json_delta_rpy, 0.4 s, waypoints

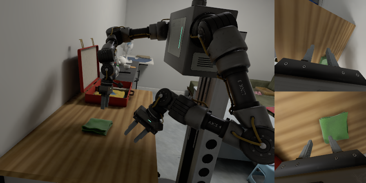R 458 -88 96, 5 19 -98, 24 95 20, 54. L 322 251 119, 57 -9 -82, 81 -12 57, 40. Base. Camera 398 898 520, -11 -94 -31, -99 9 10

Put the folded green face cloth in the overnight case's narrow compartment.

{"right": {"position": {"x": 10.9, "y": 31.2, "z": -36.5}, "rotation": {"roll": 0.5, "pitch": -0.4, "yaw": 0.0}}, "left": {"position": {"x": 0.1, "y": -0.1, "z": 0.1}}}
